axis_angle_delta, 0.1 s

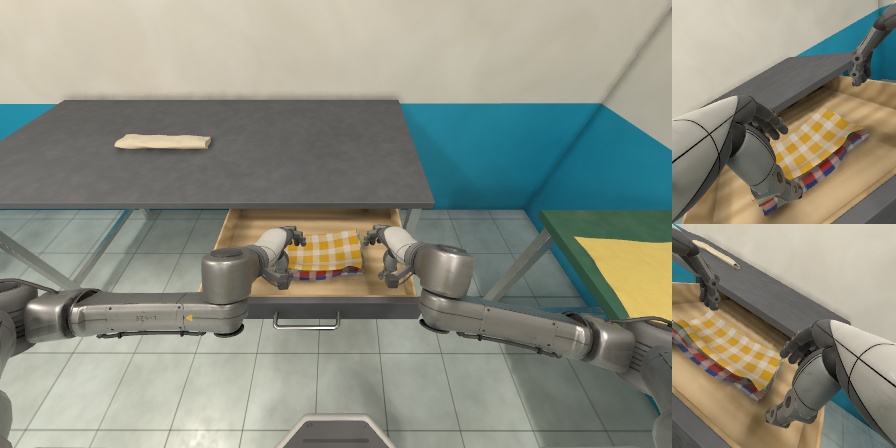R 515 -100 834, 19 25 -95, 94 22 25, 74, tips 11 6 134, 25 96 135, 7 96 135, -11 97 132. L 512 99 834, 21 -23 -95, -96 16 -25, 74, tips 11 -6 134, 25 -96 136, 7 -96 135, -12 -96 132. Base. Head 0 48. Camera 129 -3 1388, 67 0 -74, 0 -100 0

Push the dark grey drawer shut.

right position: 0.2 0.0 -0.1; rotation: -0.63 0.78 -0.03 0.2; gripper: 7.4; thumb: 0.0 -0.1 -0.1; index: 0.0 0.0 0.0; middle: 0.0 0.0 0.0; ring: 0.0 0.0 0.0
left position: 0.2 0.0 -0.1; rotation: -0.67 0.74 0.01 0.2; gripper: 7.3; thumb: 0.0 0.0 0.0; index: 0.0 0.0 0.0; middle: 0.0 0.0 0.0; ring: 0.0 0.0 0.0
base: -1.9 -1.4 0.0
